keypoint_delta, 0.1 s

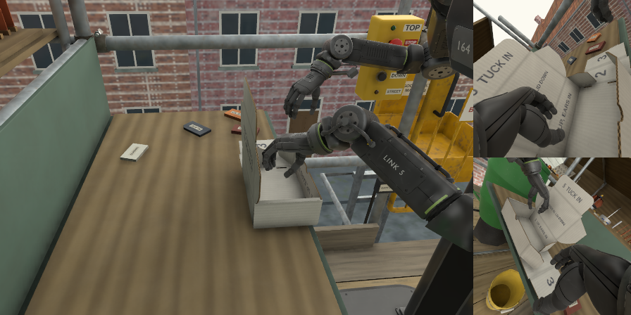R 196 425 871, -10 99 -7, -81 -12 -58, 64, tips 13 1 104, 17 77 105, 3 77 105, -11 78 102, -24 79 90. L 104 435 610, -27 96 2, 79 24 -57, 26, tips 13 -20 104, 18 -59 105, 3 -59 105, -10 -59 102, -23 -61 91. Base. Camera 559, 1 56 83, 100 -1 0

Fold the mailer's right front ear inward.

R504518495504500503497499498t500500500i500500500m500500500r500500500 L488516514513501525510503502t500500500i500500500m500501500r500500500l500501500 B500500500
